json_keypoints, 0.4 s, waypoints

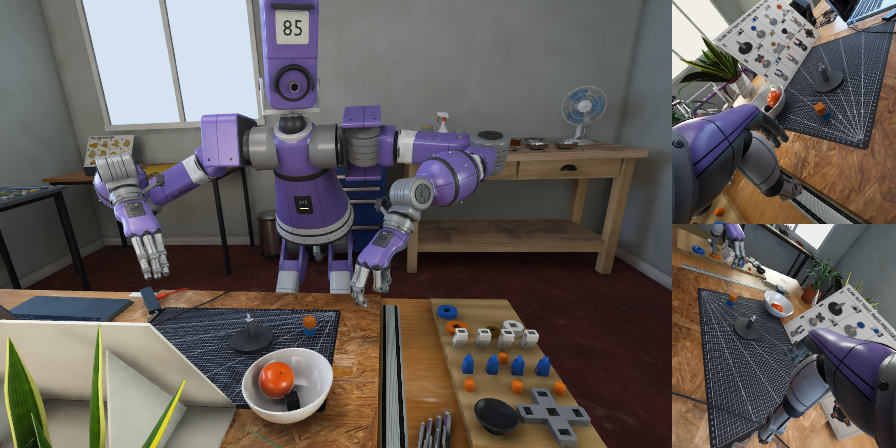R 416 -258 171, 0 0 -100, 70 71 0, 96, tips 15 -12 123, 21 106 124, 4 106 125, -13 107 122. L 418 215 104, 2 -2 -100, -78 62 -2, 58, tips 15 -10 124, 24 -84 125, 6 -84 125, -10 -40 65. Base. Camera 1081 223 479, -94 -11 -32, -11 99 -4
{"right": {"points": [416.4, -257.5, 290.9, 375.6, -299.3, 171.1, 457.0, -216.8, 170.6], "thumb": [15.1, -12.1, 123.0], "index": [21.1, 105.7, 124.2], "middle": [4.0, 106.4, 125.3], "ring": [-12.5, 106.8, 121.6]}, "left": {"points": [415.4, 216.6, 223.8, 386.9, 239.2, 102.9, 448.2, 190.3, 104.8], "thumb": [14.8, -10.3, 124.3], "index": [23.7, -83.7, 125.3], "middle": [6.5, -83.5, 125.2], "ring": [-10.4, -40.5, 65.5]}, "base": [0.0, 0.0, 0.000]}

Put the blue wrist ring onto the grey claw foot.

{"right": {"points": [416.6, -257.4, 290.9, 375.7, -299.4, 171.2, 457.2, -216.9, 170.5], "thumb": [14.9, -12.0, 123.1], "index": [21.1, 105.6, 124.3], "middle": [3.9, 106.3, 125.3], "ring": [-12.6, 106.7, 121.6]}, "left": {"points": [360.2, 362.2, 192.5, 330.6, 386.7, 72.2, 391.4, 337.2, 72.7], "index": [23.8, -84.2, 125.2], "middle": [6.5, -83.6, 125.3], "ring": [-10.4, -40.4, 65.6]}}
